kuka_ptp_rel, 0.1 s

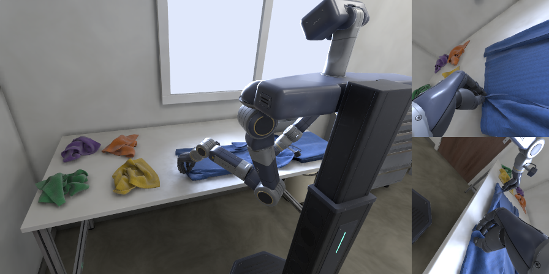R joints 32 86 -140 113 7 -16 50, 322 -37 817, 19 2 -98, 2 100 2, 14, tips 15 33 125, 21 63 125, 4 60 125, -13 58 122, -27 63 109. L joints 82 -15 -49 112 -2 -60 -14, 414 339 825, 9 5 -99, -91 -41 -10, 0, tips 13 -44 124, 22 -53 126, 1 -51 125, -12 -47 122, -28 -49 110. Torso joints 602. Base. Camera -480 598 1491, 83 -32 -46, -34 -94 4

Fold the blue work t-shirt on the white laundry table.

R: GRIP(5.0)
R: SET_thumb({thumb_x -0.4, thumb_y 1.8, thumb_z 0.0})
R: SET_index({index_x 0.0, index_y -1.2, index_z 0.5})
R: SET_middle({middle_x 0.0, middle_y -1.6, middle_z 0.1})
R: SET_ring({ring_x 0.0, ring_y -1.9, ring_z 0.1})
R: SET_little({little_x 0.0, little_y -1.4, little_z 0.0})
L: GRIP(0.3)
